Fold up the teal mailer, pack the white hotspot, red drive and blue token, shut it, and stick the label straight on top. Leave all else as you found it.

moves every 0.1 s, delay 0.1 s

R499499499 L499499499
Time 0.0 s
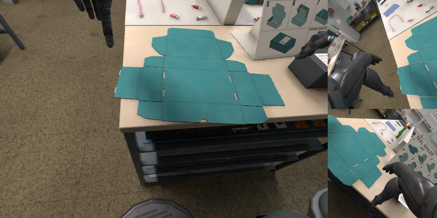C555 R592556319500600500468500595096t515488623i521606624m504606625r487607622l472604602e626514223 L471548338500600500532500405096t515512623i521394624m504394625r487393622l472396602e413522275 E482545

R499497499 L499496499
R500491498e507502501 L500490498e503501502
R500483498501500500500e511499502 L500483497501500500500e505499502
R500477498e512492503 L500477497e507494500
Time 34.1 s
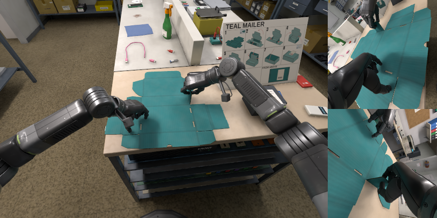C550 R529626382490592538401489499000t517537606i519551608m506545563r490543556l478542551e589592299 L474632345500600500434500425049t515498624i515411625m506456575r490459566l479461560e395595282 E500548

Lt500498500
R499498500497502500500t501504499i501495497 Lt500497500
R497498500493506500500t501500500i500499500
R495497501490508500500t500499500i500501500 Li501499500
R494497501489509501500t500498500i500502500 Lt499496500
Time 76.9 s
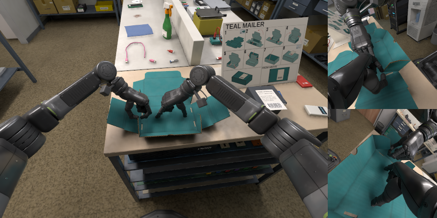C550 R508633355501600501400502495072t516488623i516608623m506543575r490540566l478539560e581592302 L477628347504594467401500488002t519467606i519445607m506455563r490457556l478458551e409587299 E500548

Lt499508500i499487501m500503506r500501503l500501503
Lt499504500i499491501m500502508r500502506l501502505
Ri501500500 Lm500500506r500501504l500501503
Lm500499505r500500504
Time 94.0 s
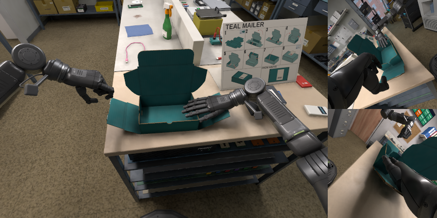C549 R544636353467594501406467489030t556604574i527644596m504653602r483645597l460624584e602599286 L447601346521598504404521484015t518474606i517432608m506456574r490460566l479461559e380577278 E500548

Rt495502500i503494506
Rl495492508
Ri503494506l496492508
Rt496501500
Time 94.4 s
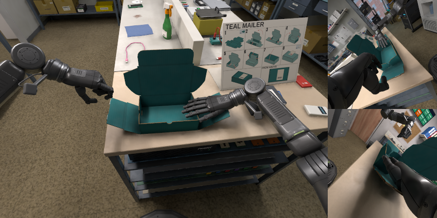C549 R544636353467594501406467489029t556604574i527642598m504653602r483645597l459624583e601599286 L447601346521598504404521484015t518474606i517432608m506456574r490460566l479461559e380577278 E500548

Ri503495506 L500502504
hold
Rt495502500i503495505
Rt497501500i503495505
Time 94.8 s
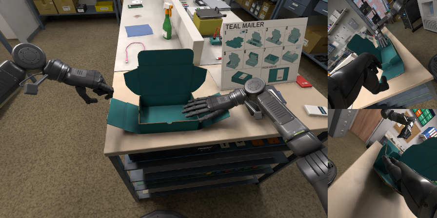C549 R544636353467594501406467489029t556604574i527643597m504653602r483645597l459623585e601599286 L447601347521598504404521484015t518474606i517432608m506456574r490460566l479461559e380577278 E500548

Rt496502500
Rt495502500
Ri502496505l497491508
Rt496502500i502496505 Lt500503505i499496506m500500505r500501502
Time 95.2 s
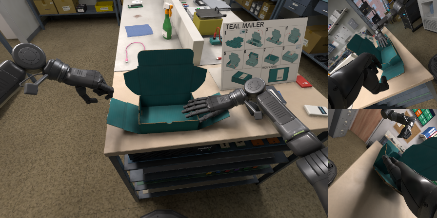C549 R544636353467594501406467489029t556604574i527643597m504653602r483645597l460623585e601599286 L447601347521598504404521484015t518474606i517432608m506456574r490460566l479461559e380577278 E500548

Ri502496505l497491508 Lt500514514i499484515m499497522r500503513l501503506
Rt497501500i502495505l497491508 Lt500527517i502470516m498474543r498486542l501498529
Rt495502500i502495506 Lt499532512i502471510m498451544r496451554l497473547
Rt496501500 Lt500525504m499442528r496434540l492442539
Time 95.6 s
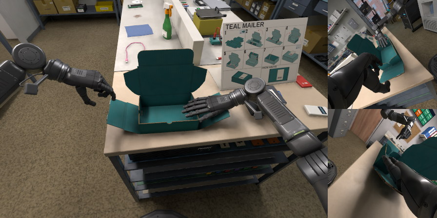C549 R544636353467594501406467489030t555604574i527644596m504653602r483645597l460621587e601599286 L447601347520598504404521484077t517504625i518400625m504424622r488435618l477451599e380577278 E500548

Lt498512499i503495500r499446515l491443517
Rt497501499i502495506 Lt498505498i503496499m500480500r501478500l495458496
Rt496501499i503495506 Lt498502499r501491498l500485495
Ll502494497
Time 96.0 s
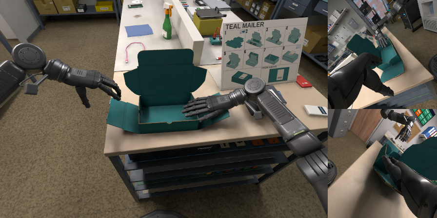C549 R544636353467594501406467489031t556604574i527646595m504653602r483645597l460620587e601599286 L447601347521598504404521484096t515511623i521395624m504394625r488397622l471399604e380577278 E500548

Rt497501500l497493507 Ll501497498
Rt499501500
Rl497494506
Rt497502499i502493507l497495505 Lt500494501i500501500m500502500r500502500l500503501
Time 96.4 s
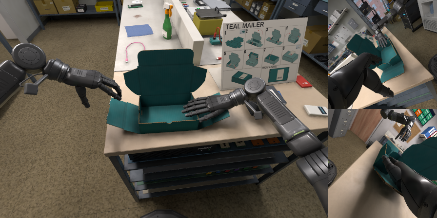C549 R544636353467594501406467490031t556603575i527646594m504653602r483645597l460622586e601599286 L447601347521598504404521484096t515512623i521394624m504394625r487393621l472399604e380577278 E500548

Rt495502499l498495505 L494502502500500499500t500487501i500507501m500508500r500508500l500508504
L486504502500501498500t500483501i500512501m500513500r500512500l500511505
Rt495502500i502494506 L480505501500501498500t500485501i500514501m500513501r500512500l500512503
Rt494502500 L478505501500500498500t500486500i500512500m500513500r500512500l500512501
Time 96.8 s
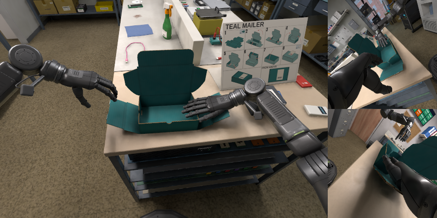C549 R544637353467594501406467489029t555604574i526642597m504653602r483645597l461623585e601599286 L442602347523597504404523485075t515496624i521406625m504405625r487405621l473411609e379577276 E500548

Rt495502501 L479506501500500498500t500489500i500512500m500512500r500512500l500504500
Rl496493507 L479506501500500497500t500496500i500511500m500512500r500512500l500503499
Rt496501501 L481509501t500497500i500505500m500505500r500505500
Ri503495505 L483513501500500498500t500498500i500505500m500505500r500505500e496501492
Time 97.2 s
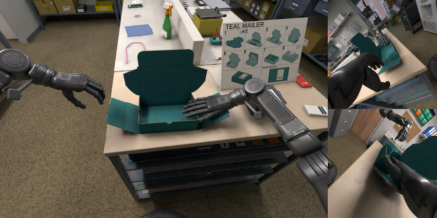C549 R544637353467594501406467489028t555604574i526642598m504653602r483645597l461623585e601599286 L434605346526596505405526485053t515487624i521419626m504419625r488418621l473419609e377578272 E500548

L489520501t500496500i500501500m500500499e497501494
Rt497501501i503496505l496493507 L496525502t500501500m500501500r500501500
L503528502t500498500i500502500m500501500r500501500
Rl495493507 L506528502t500492499i500505499m500503500r500501500
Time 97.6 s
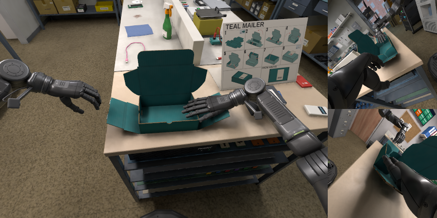C549 R544636353467594501406467490029t555604574i527643597m504653602r483645597l460623585e601599286 L431614346527596504405527485050t515485624i521421626m504420625r488420621l473419609e377580270 E500548

Rl495492507 L511524503500500499500t500499500i500501500m500500501
L517519503500500497500m500501500
Rt497501500 L522509504501501492500
Ri503496505 L523498504502501488500
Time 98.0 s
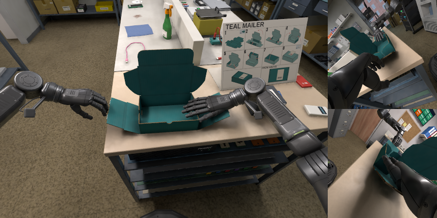C549 R544636353467594501406467490029t555604575i527643597m504653602r483645597l459622585e601599286 L437621346532595505406532485047t515483624i521422625m504422625r488421622l473419609e379585271 E500548

Rl497493507 L523489504502501485500t500501500
Rl498494506 L522485504502501485500
Ri502495506 L523484504502501487500m500499500
Ri502495506l499494506 L525485503501500489500
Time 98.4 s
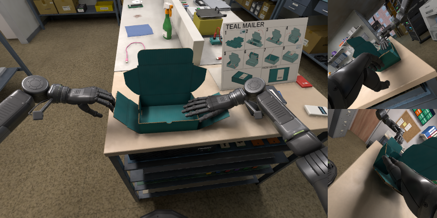C549 R544636353467594501406467490030t555604575i527645595m504653602r483645597l458621586e601599286 L447616348550586507414550488047t515484624i521422625m504422625r488421622l473419609e382589272 E500548

L527486503501500492500
Rl500494506 L528489504501500495500e507504507
Rt496501499i502494507l500495506 L529492505501500497500e507502509
Ri502493508 L529495504500500498500
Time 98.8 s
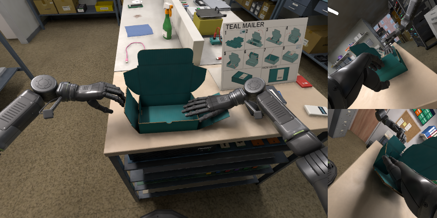C549 R544636353467594501406467490031t555604575i527646594m504653602r483645597l459622586e601599286 L459611349557582509419558489047t515484624i521422625m504422625r488421622l473419609e385591274 E500548

Rl500495505 L528497504
Ri502493507l500495505 L527499503500500499500
Rt495502500i502493507l499495505 L524502503m500498501
Ri502492507 L520505503
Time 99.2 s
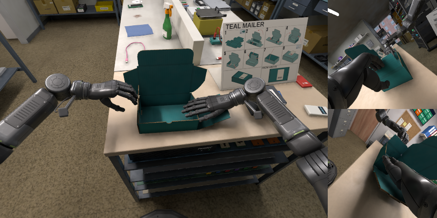C549 R544637353467594501406467490029t556604574i527643597m504653602r483645597l461622586e601599286 L469610349558581508420559489047t515484624i521423625m504422625r488421622l473419609e389594277 E500548

L517507503m500499500
Rt496502500 L515510503m500501499
Rt495502500i502496504 L513512503
Rt496501500i502497504 L512513502i500497500m500501500
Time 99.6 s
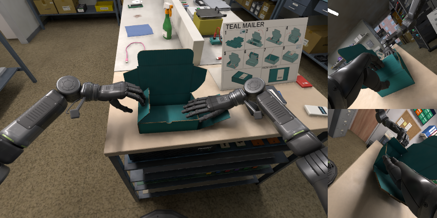C549 R544637353467595501406468490027t555604574i527640599m504653602r483645597l461623585e601599286 L475613350558581508420559489047t515484624i521424625m504422625r488421622l473419609e392596279 E500548

L510514502
Rt497501501 L508516502i500496500
Rt496501501i502496505l498495505 L506517502499501503500
L505516503499502506500i500500501
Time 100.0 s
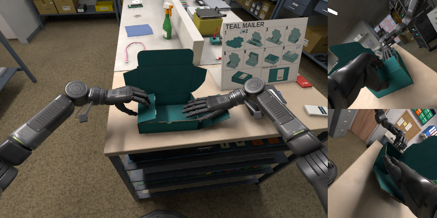C549 R544637353467595501406468490029t555604574i527642597m504653602r483645597l461623585e601599286 L478619350558581508419558489048t515484624i521420625m504422625r488421622l473419609e395598280 E500548

Rt497501501l497495505 L505513503499503512500i500501500e502489513
L506511503498502516500e502482517
L506510503497501519500
Rt496501500 L507509503497501520500
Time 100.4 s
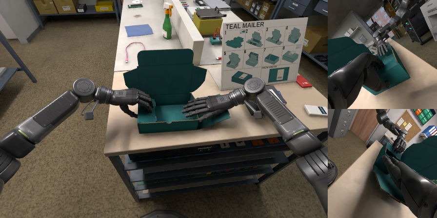C549 R544637353467595500406468490029t555604575i527643597m504653602r483645597l460623585e601599286 L480624351541591505410542490049t515485624i521422625m504421625r488421622l473419609e396593286 E500548

Rt498501500 L505507502498500515500
Rt497501500 Li500501500
hold
hold
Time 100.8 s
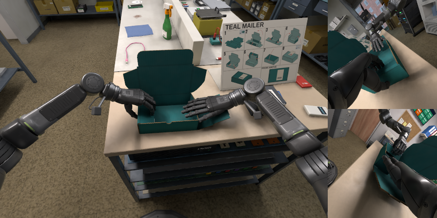C549 R544637353467594500406467490029t555604574i527644596m504653602r483645597l460623585e601599286 L480625351529596503405530490049t515486624i521422625m504421625r488421622l473419609e397590289 E500548

R500512499i501494507 L499504502500500503500r500502500l500503500
R500510499 L498505502499500505500t500492500i500504500m500502500r500506500l500506500
R500508500 L498505502499500506500
R500507500t498501500 L498505502499500506500t500493499i500504500m500502500
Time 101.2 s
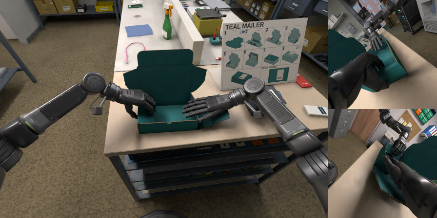C549 R544636353468595500406468490029t555604575i527643597m504653602r483645597l460622586e601599286 L480626351524597503404525490044t515482624i521424625m504423625r488425622l473424609e397589290 E500548

R500507499l499496504 L498505501499500506500t500494499i500504500m500503500r500501500l500503500
L497505501499500506500i500504499m500504499r500501500
Ri501496505 L497504501500500505500t500495500i500505500r500502500l500503500
Rt497502499l500498503 L497504501500500504500t500495500i500505500m500504500r500501500
